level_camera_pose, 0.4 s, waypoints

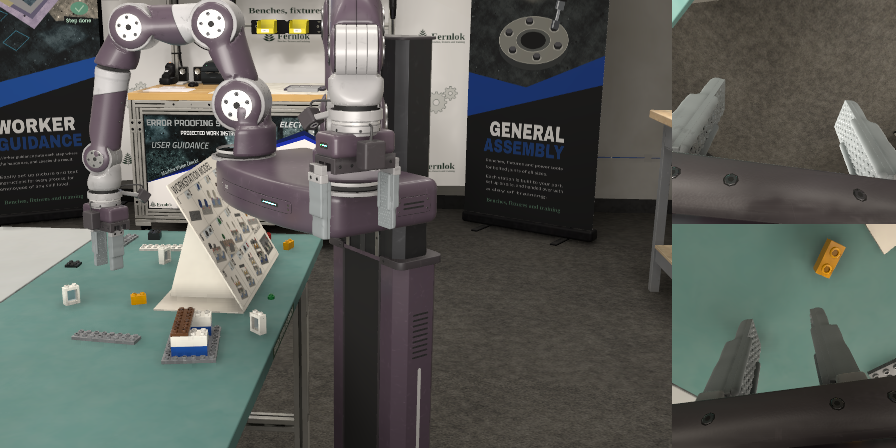R -480 509 1688, -1 100 -2, 77 0 -63, 44. L 25 270 1071, 0 100 -1, 84 1 54, 94. Base. Camera 1360, 0 25 97, 100 0 0
R380627672499600498577500437044 L506568518500600499584501554094 B500500500

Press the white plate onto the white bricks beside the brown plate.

R383627712500600500547500412044
